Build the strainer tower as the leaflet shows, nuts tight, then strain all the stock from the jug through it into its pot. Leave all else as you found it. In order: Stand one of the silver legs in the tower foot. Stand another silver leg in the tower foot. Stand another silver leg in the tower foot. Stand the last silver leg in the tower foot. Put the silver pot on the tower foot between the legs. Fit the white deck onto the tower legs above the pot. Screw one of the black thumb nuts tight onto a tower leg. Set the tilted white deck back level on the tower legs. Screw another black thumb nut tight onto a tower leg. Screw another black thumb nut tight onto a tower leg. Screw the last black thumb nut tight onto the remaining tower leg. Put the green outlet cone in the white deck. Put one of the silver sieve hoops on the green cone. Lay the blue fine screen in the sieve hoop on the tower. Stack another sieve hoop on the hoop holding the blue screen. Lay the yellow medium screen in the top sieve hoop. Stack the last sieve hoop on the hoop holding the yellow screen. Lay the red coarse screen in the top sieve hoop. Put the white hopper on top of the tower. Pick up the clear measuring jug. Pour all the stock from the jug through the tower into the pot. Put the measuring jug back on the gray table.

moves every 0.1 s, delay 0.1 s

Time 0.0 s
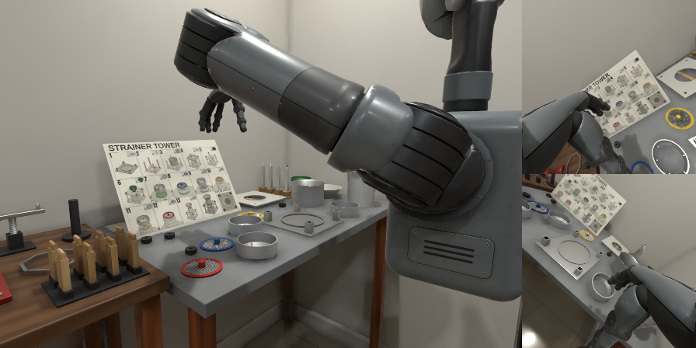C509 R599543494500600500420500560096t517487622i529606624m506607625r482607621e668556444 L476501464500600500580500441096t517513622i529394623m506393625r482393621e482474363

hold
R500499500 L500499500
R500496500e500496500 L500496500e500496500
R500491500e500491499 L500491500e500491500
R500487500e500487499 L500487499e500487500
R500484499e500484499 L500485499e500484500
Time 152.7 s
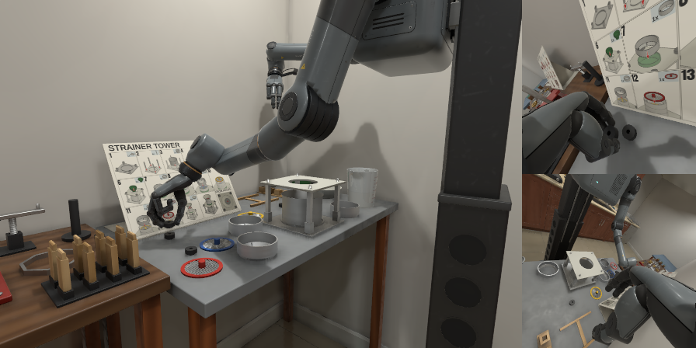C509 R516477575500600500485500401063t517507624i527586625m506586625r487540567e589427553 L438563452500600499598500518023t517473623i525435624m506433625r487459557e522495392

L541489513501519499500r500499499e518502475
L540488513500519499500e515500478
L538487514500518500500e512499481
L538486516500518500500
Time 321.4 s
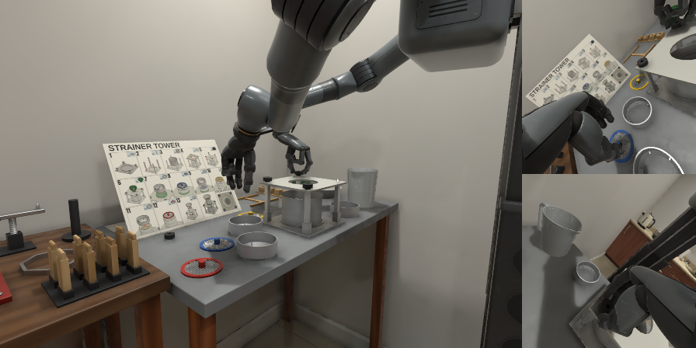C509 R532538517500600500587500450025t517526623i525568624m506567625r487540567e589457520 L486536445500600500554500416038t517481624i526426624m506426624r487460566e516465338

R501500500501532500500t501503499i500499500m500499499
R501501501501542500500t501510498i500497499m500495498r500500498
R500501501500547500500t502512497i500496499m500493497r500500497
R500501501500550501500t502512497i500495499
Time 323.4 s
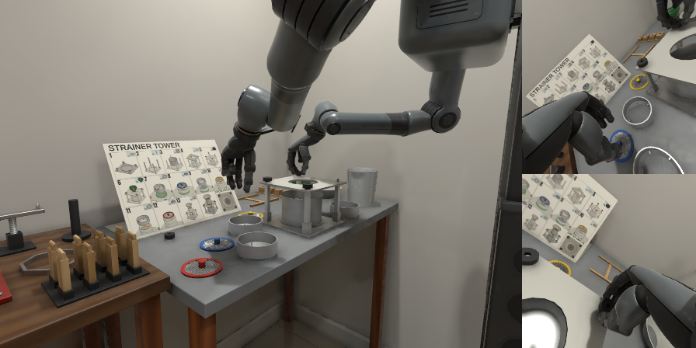C509 R532537517499600498441501581022t517528623i525567624m506566624r486543556e639492492 L486536445500600500554500416038t517481624i526426624m506426624r487460566e516465338

R501502499501538499500
R501502499501523499500
hold
hold
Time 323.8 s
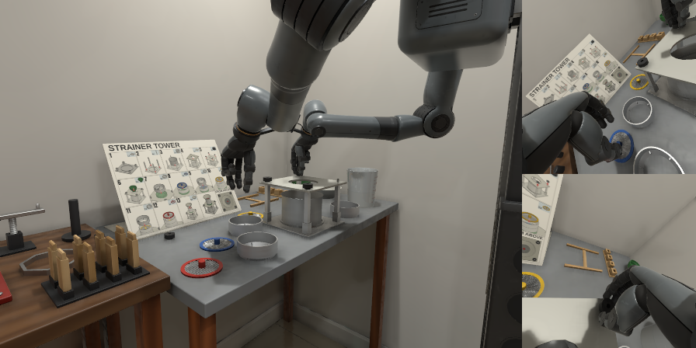C509 R532537517498600498483501598022t516529623i525567624m506566624r486543556e627496480 L486536445500600500554500416038t517481624i526426624m506426624r487460566e516465338

R501502500501500498500t502511497i500495499m500494498e498499506
R501501500501501498500t500504499i500498499m500498499e498498509
R501501501501501498500t500499500i500501500m500501500e498498506
R501501501501498498500t500499500i500501500e500499504
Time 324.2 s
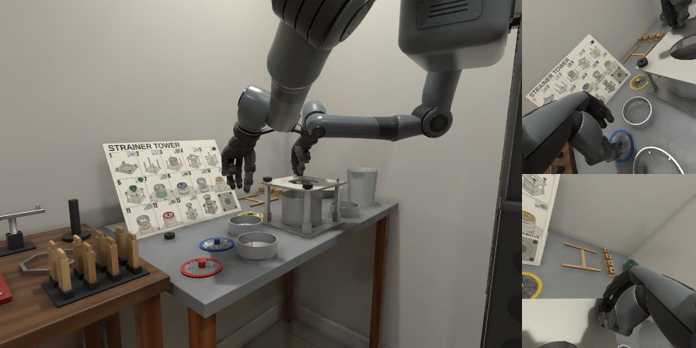C509 R532537517499600499484501599023t517528623i525567624m506566624r486543556e627495481 L486536445500600500554500416038t517481624i526426624m506426624r487460566e516465338

R501501501501485498500t500499500i500502500m500502500e512498511
R501501501500469499500t500499500i500503500m500503500
R501500501499458500500t500497500i500504500m500504500
R501500501499451500500i500502500e535482537
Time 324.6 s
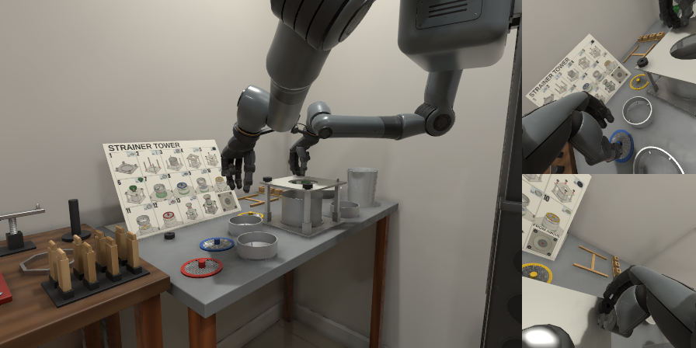C509 R532538518501600500455500589028t517525623i526570624m506569624r486543556e632494486 L486536445500600500554500416038t517481624i526426624m506426624r487460566e516465338

R500499501499449500500t500497500m500502500r500499501
R499499500499449500500i500501500r500499505e522468550
R498499500499449501500t500498500m500501500r500497506
R498499500499449500500r500498507
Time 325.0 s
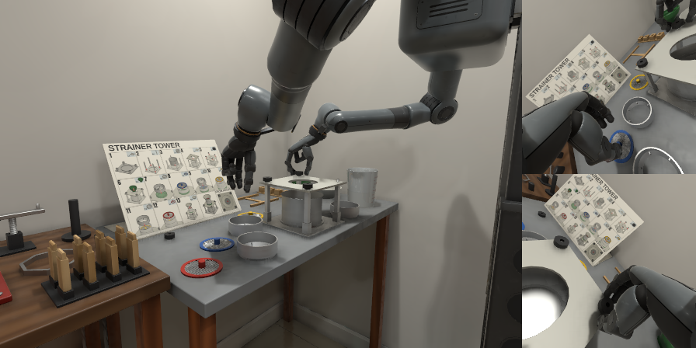C509 R532538518501600501403500525034t517522623i526572624m506572624r487542560e645480510 L486536445500600500554500416038t517481624i526426624m506426624r487460566e516465339

R499498501499450500500r500499505
R500498502498452500500r500500504
R500498502498455500500e473462532
R499498501499456500500
